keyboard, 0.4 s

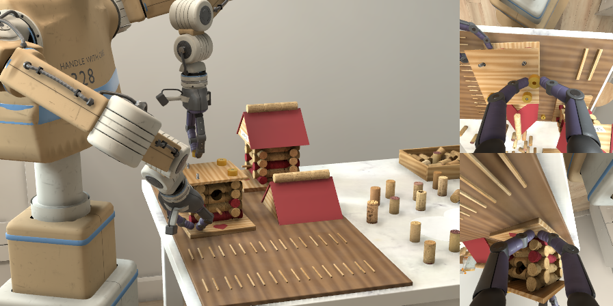R -84 622 1535, 20 75 63, -95 0 30, 4, tips 0 -11 146, 0 9 146. L -83 497 1687, 0 100 0, -32 0 95, 15, tips 0 12 145, 0 -19 146. Base. Camera 658, 0 29 96, 100 1 0

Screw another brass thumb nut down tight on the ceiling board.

R> z3 index 0 1 1 L> a6 s18 q12 x15
